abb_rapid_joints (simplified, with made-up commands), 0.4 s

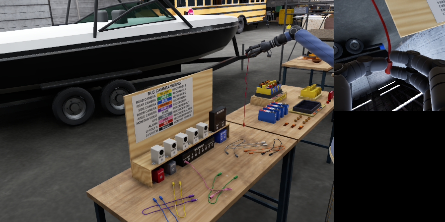R joints 114 108 -80 76 -62 16 3, 540 -1078 632, 90 -3 -43, 23 88 42, 3, tips 0 -15 159, 15 9 159, -15 12 161. Torso joints 909. Base. Camera 553 1134 1012, 26 -90 -35, -97 -26 -5
MoveAbsJ [113.7,107.8,-80.4,76.4,-62.3,16.2,2.6], v10, fine, tool0;
g_MoveTo 3.0;
Set_thumb [0.0,-14.7,158.8];
Set_index [15.2,9.1,159.5];
Set_middle [-15.2,12.4,161.0];
Set_torso [908.8];
Set_base [0.0,0.0,0.0];

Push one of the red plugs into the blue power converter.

MoveAbsJ [113.7,108.1,-80.8,77.2,-62.0,16.0,2.9], v10, fine, tool0;
g_MoveTo 0.0;
Set_thumb [0.0,-1.2,150.2];
Set_index [15.2,-0.8,153.4];
Set_middle [-15.2,-0.4,153.7];
